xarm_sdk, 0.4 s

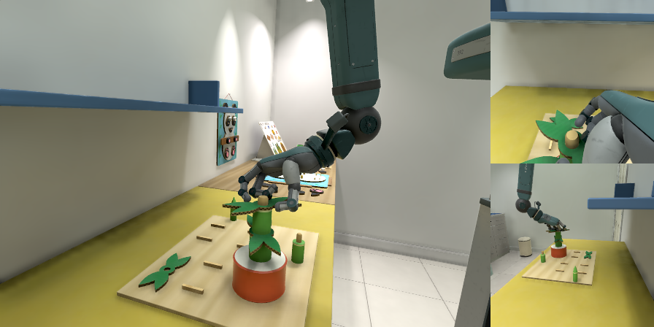R 533 80 162, 36 52 -77, 82 -57 0, 33, tips 15 14 108, 15 80 110, 7 43 74. Camera 563 521 324, 0 -98 -19, -100 -1 4
arm.set_servo_cartesian([533.5, 80.1, 162.4, 179.8, -39.5, 55.3])
arm.set_gripper_position(289)
arm.move_thumb(15.4, 13.9, 108.5)
arm.move_index(15.4, 79.7, 109.6)
arm.move_middle(6.6, 43.4, 74.0)

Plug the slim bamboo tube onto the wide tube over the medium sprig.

arm.set_servo_cartesian([533.3, 80.2, 183.4, 179.8, -39.5, 55.3])
arm.set_gripper_position(290)
arm.move_thumb(15.4, 14.1, 108.4)
arm.move_index(15.1, 79.5, 109.5)
arm.move_middle(6.6, 43.5, 74.2)
